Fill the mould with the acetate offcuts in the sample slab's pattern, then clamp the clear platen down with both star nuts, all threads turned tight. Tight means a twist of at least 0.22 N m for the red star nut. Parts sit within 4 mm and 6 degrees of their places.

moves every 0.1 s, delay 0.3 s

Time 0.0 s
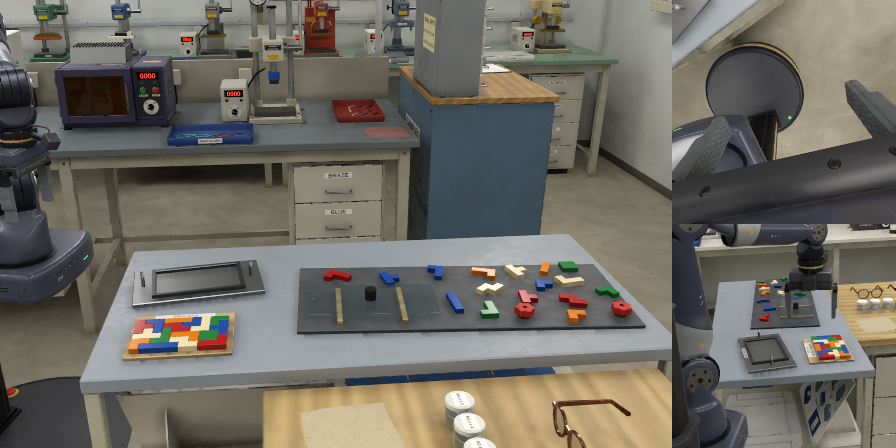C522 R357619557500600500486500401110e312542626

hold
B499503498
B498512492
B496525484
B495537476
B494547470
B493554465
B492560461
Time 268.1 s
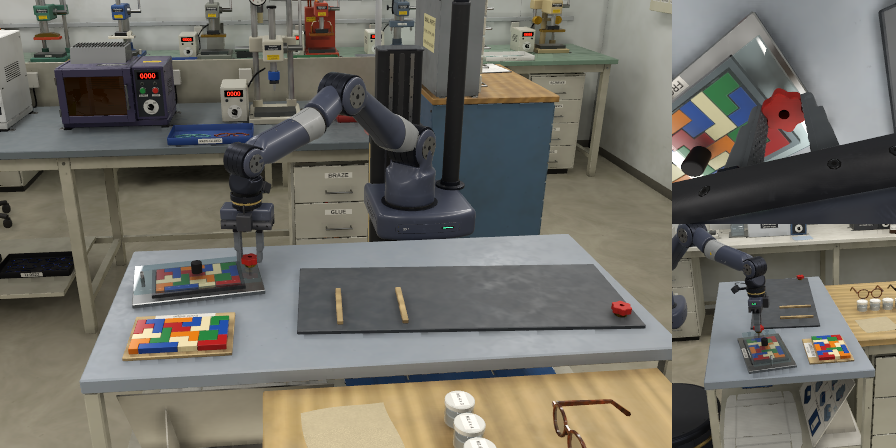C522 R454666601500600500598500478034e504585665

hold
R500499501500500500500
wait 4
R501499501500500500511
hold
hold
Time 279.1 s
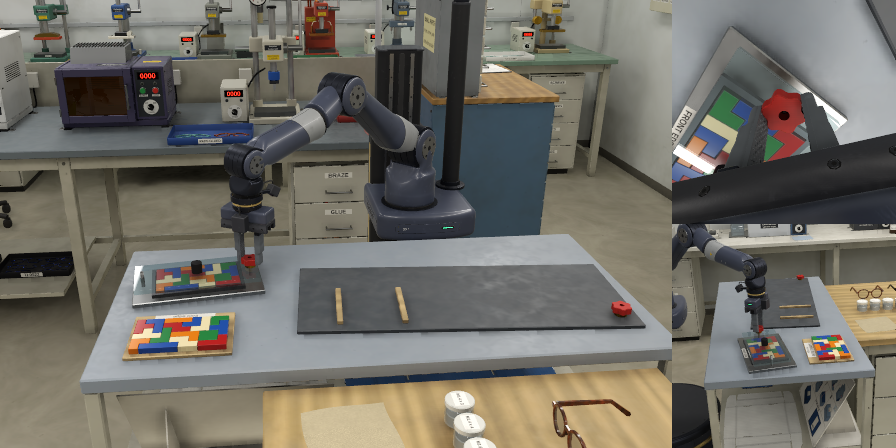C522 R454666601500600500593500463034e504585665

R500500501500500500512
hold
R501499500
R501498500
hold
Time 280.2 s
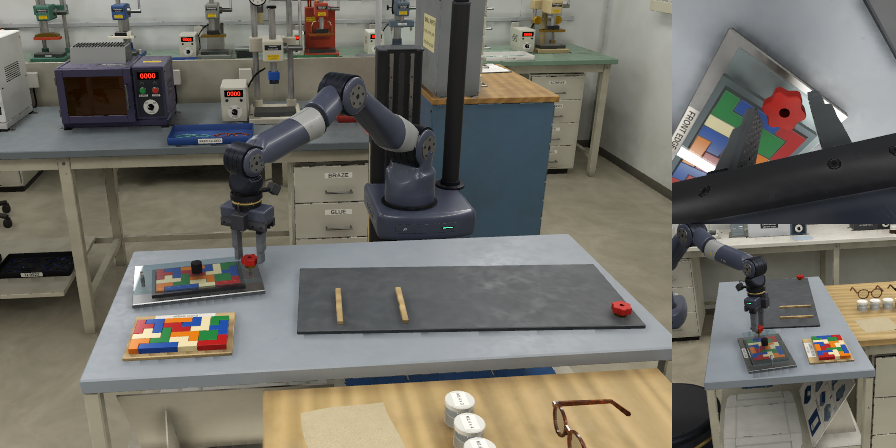C522 R454664601500600500593500462046e504584665

R533494493498494500500
R547498490497491500500
R559499488497489501500
R564499486497488501500
R566499486497487501500
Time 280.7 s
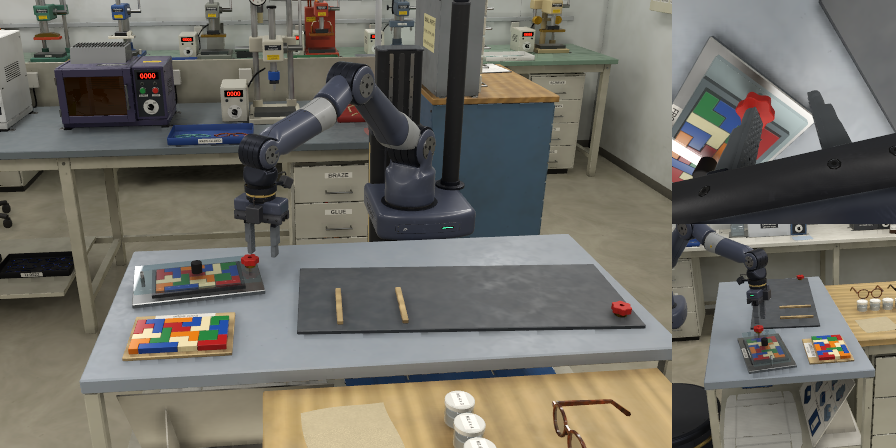C522 R467661598499600497596500471046e512576667

R566499486496487501500
R566499486496487500500
R567499486496487499500
R566499486497488499500
R566499486497488500500
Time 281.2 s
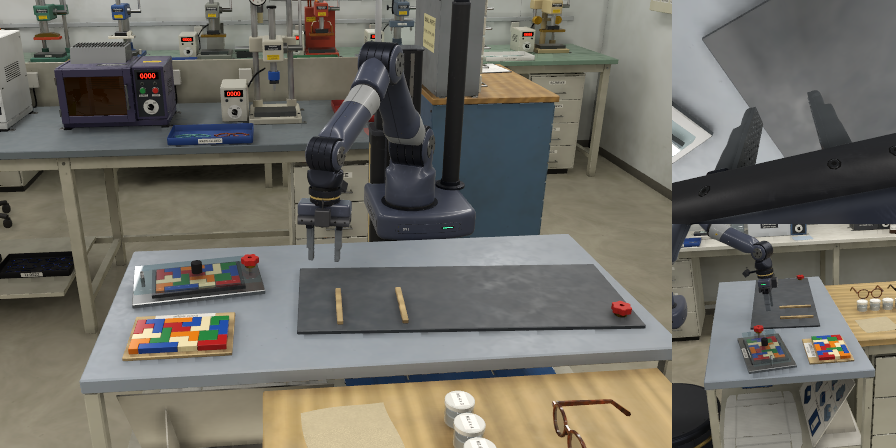C522 R503661591498599490600501495046e530566668

R567499486496487499500
R566499486496487499500
R565499486496487499500
R567500486496487499500
R566499486497487498500
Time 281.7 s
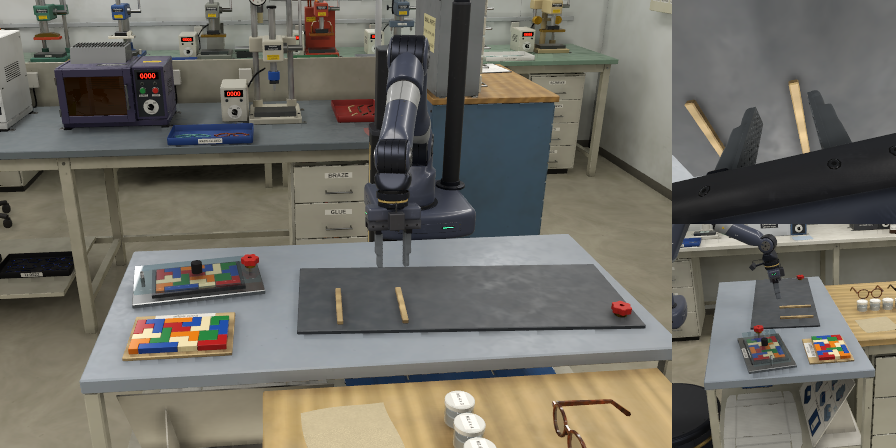C522 R540661583502599484598501519046e546563667

R566499486497487498500
R567499486496487498500
R566499486496488498500
R565499486497488498500
R566500487497487498500
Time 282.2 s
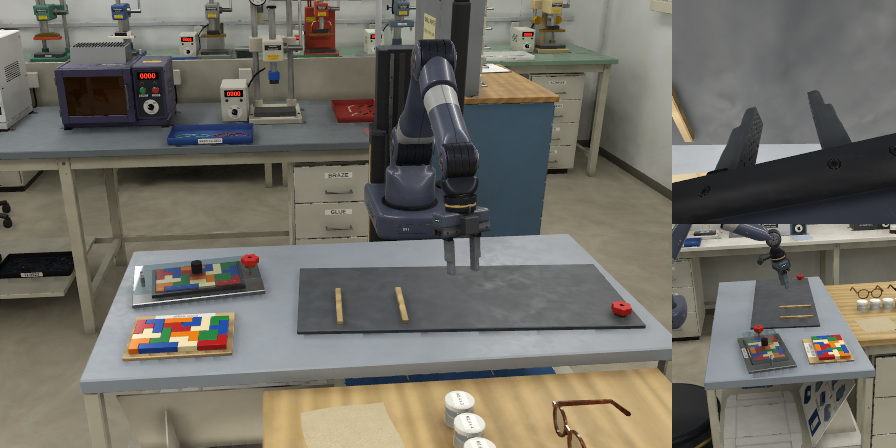C522 R577661576509597479591501542046e561566664

R566499487497487497500
R566499487497487497500
R566501487497487497500
R565503487497488497500
R561505488497488497500
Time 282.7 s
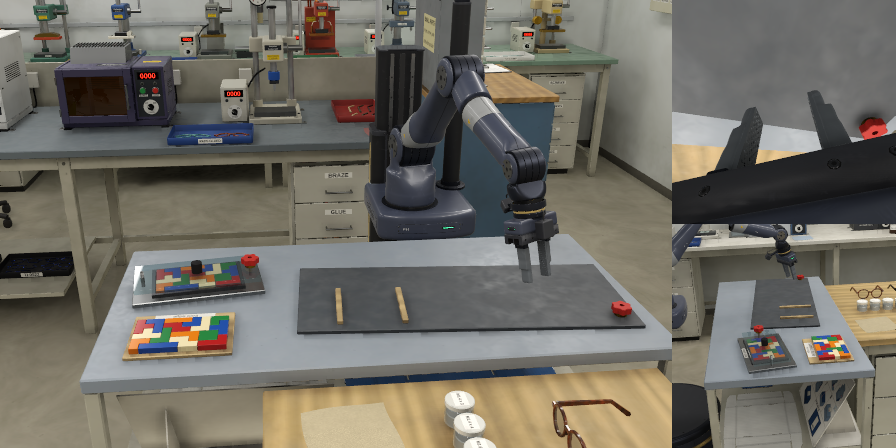C522 R614661569518596477578500563046e576576657

R555508489497489497500
R540509492498492498500
R525509495499495498500
R512507498
R503505500
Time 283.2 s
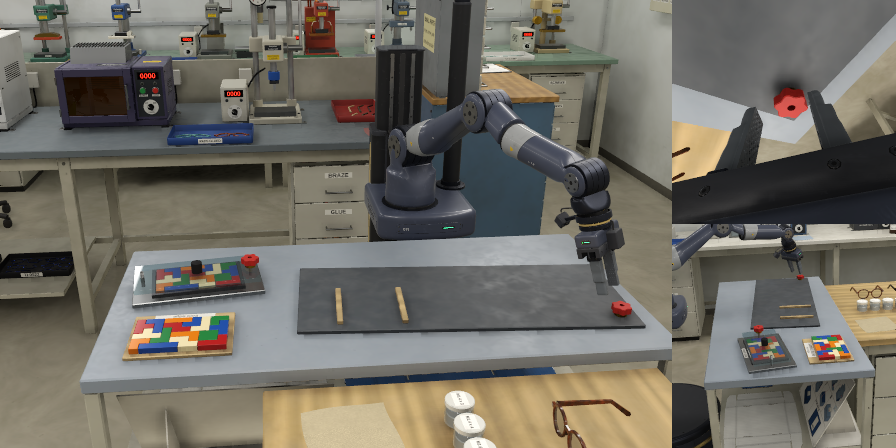C522 R645665564526594478563500577046e590596650

hold
hold
R499499500
hold
hold
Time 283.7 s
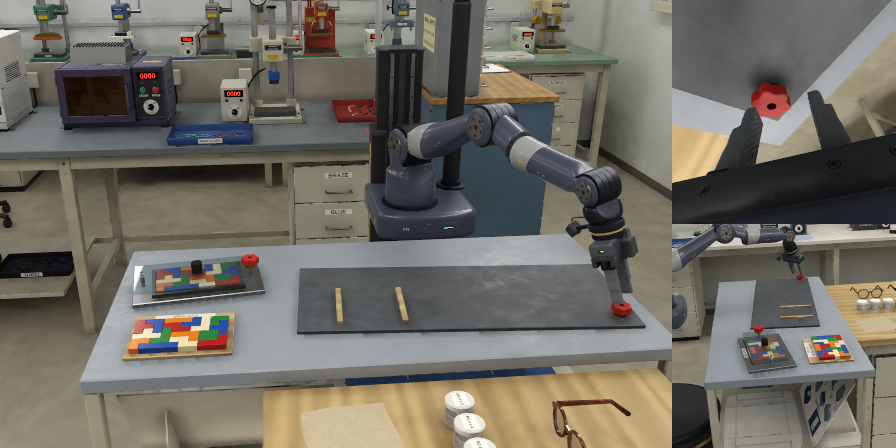C522 R649667563528594478562500579046e592600649

hold
hold
R498498501
R497498501
hold
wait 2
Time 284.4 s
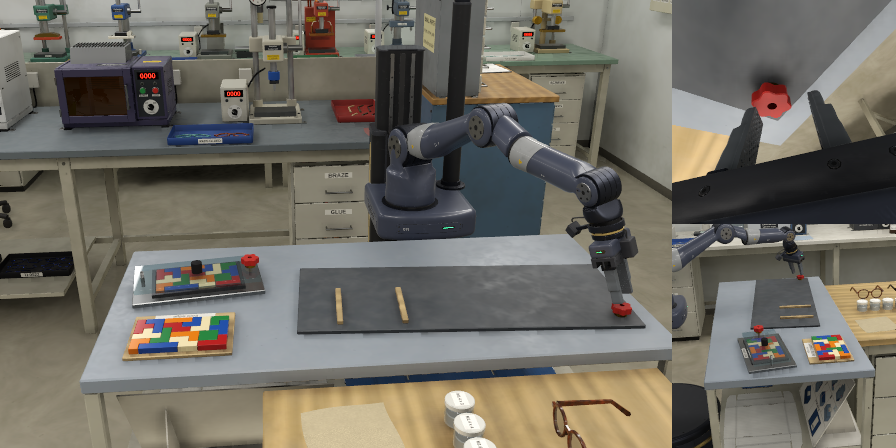C522 R649667563528594478562500579046e592600649

R495498500
R489498499499499500500
R480497496
R474497495500498500500
R478498496
R486499498
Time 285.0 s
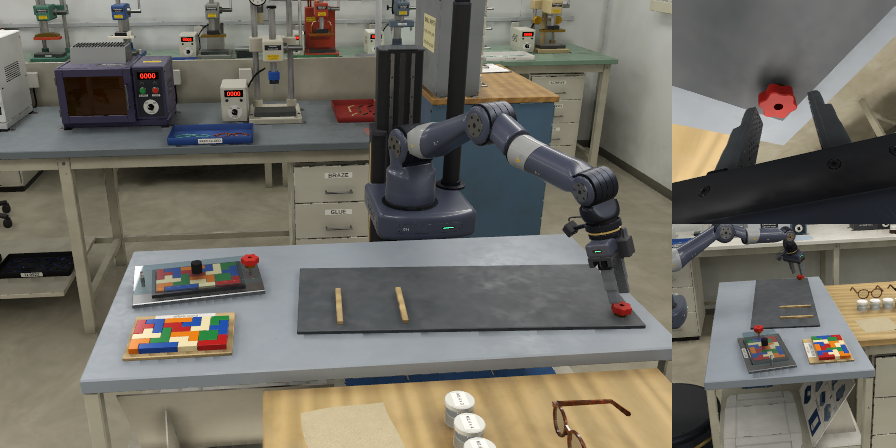C522 R645667562528593478561500579046e589597649

R494499499
R497499500
hold
hold
B500501500
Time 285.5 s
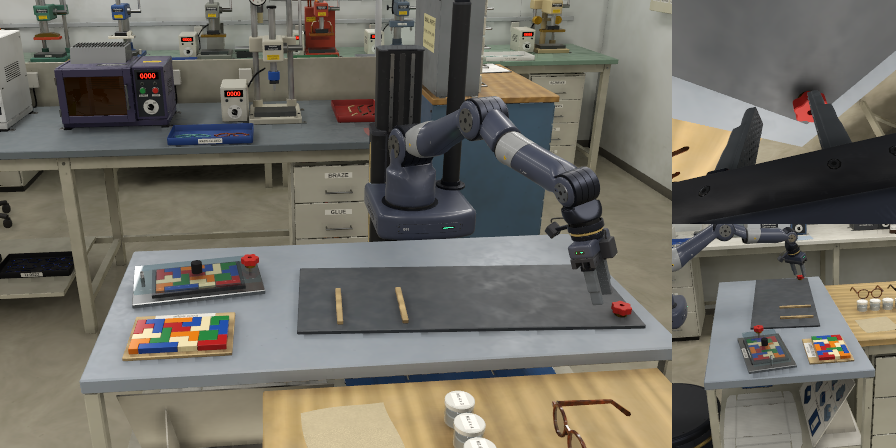C522 R637666560528593478560500580046e586596648

B501509500
B503520501
B504527502
B504523502
hold
hold
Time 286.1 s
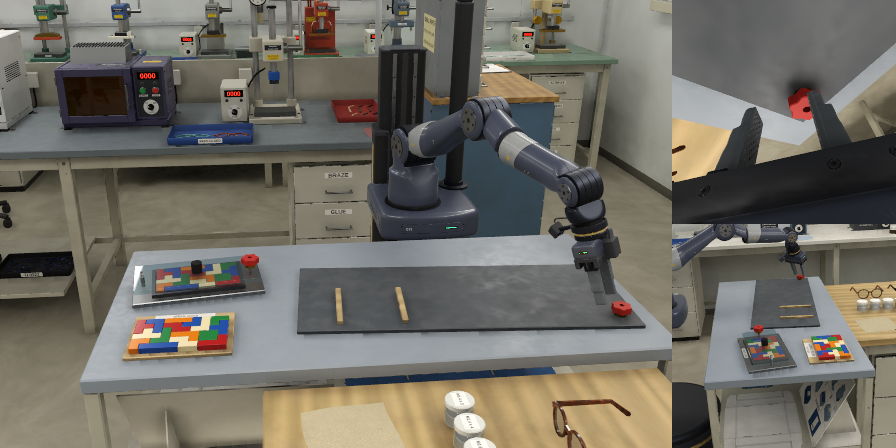C522 R643666560529593479560500580046e593596648

hold
hold
hold
hold
hold
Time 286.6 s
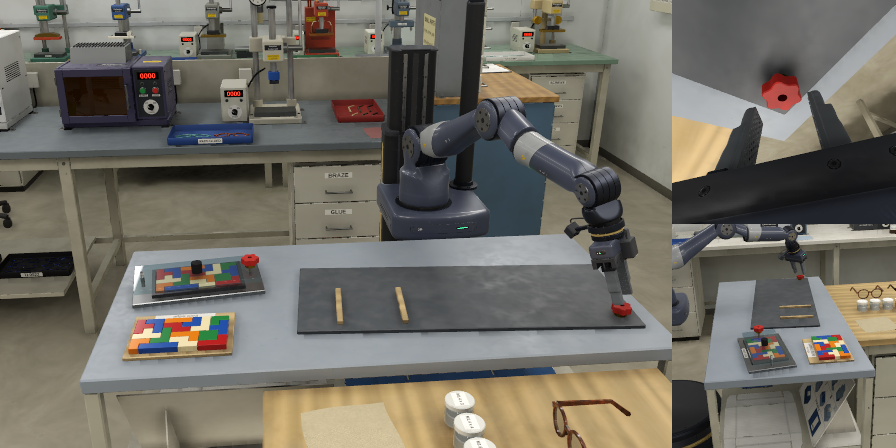C522 R648666560528593479560500580046e596596648

R499502500500503500500
R499505500500506500500
R499508500500506500500
R499508500499504500500
R499508500500502500500
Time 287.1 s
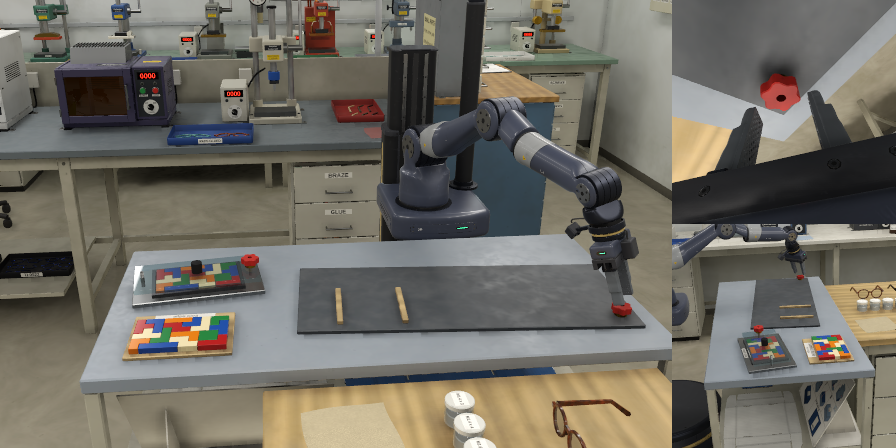C522 R648667560528594478562500578046e596596648

R499505500500501499500
R499503500
R499500501
hold
R499499501
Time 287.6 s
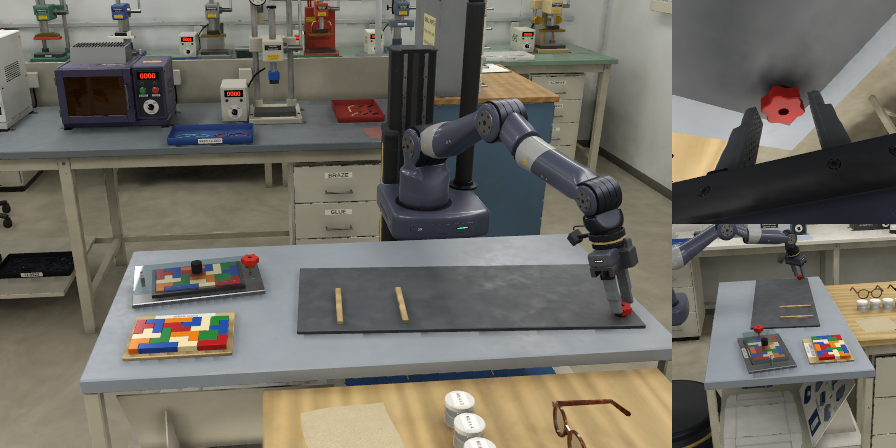C522 R648672560527593476566500575046e597597648

R499499501500500500483
hold
hold
hold
hold
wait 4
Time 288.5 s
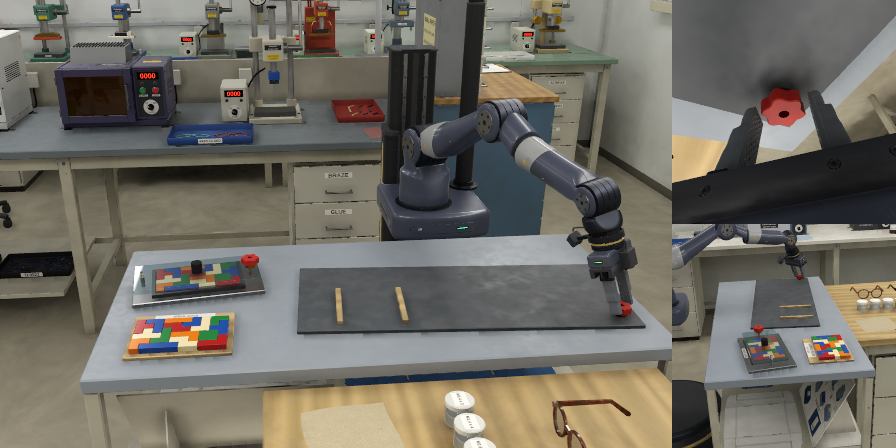C522 R648672560527593476566500575038e597597648

R499499501500500500494
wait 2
R499495501
R499489501
R499482500
R499478500
R497475501500498500500
R492476503500494500500
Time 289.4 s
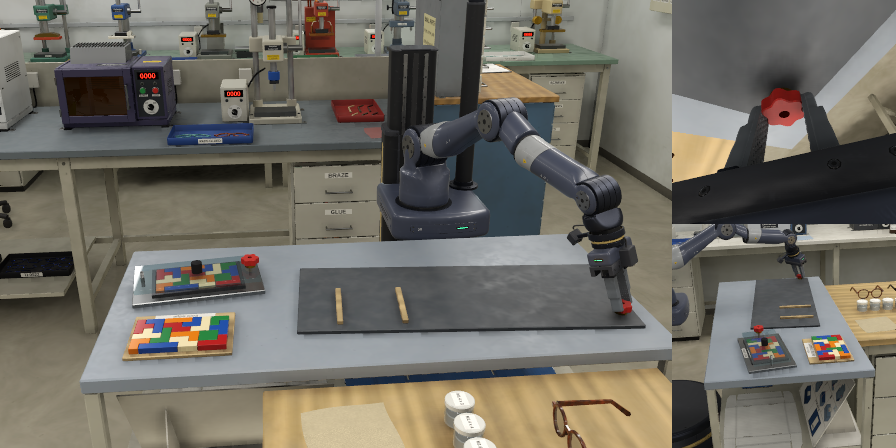C522 R648669560527593476566500575034e597596649

R480481506500485500500
R467487510500475500500
R454492514500465499500
R443496518500457499500
R437499520500453500500
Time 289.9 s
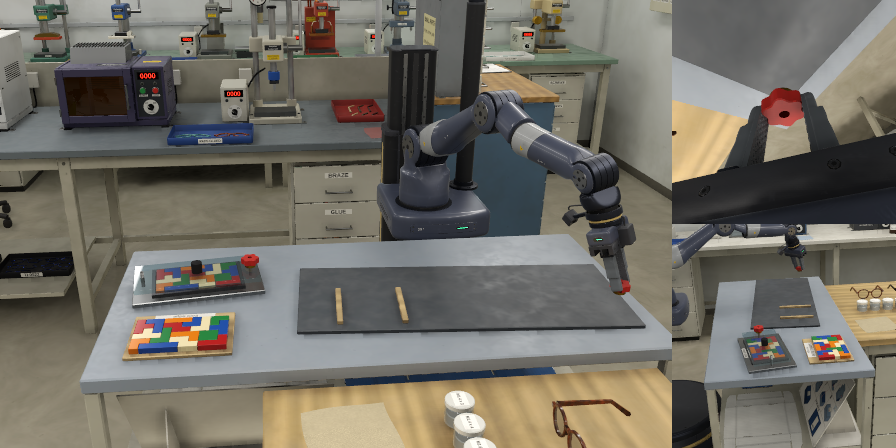C522 R642658561530593481553500585034e591589650

R434500520500450500500
R433500520501449500500
R432500520501450500500
R431499520500450500500
R430499520500449501500
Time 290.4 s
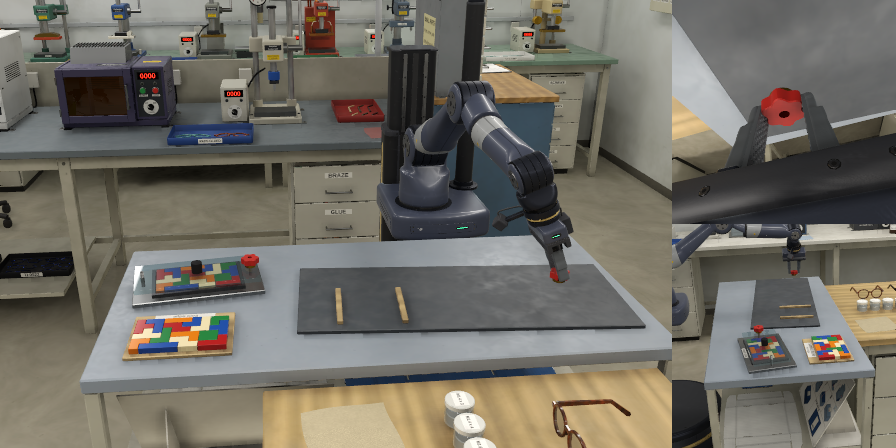C522 R610657570535593509472501596034e573588646

R430499519500450501500
R430500518501450501500
R430500517501450501500
R429500516500450501500
R429499515500450501500
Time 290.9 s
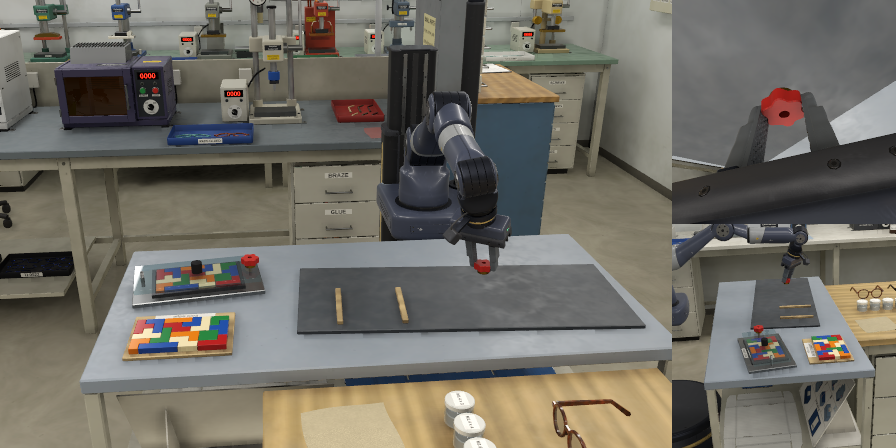C522 R572657579513593533406501535034e562591643

R429499514500450501500
R429499513500449501500
R431499512499450501500
R432499511499450501500
R432499510499450501500
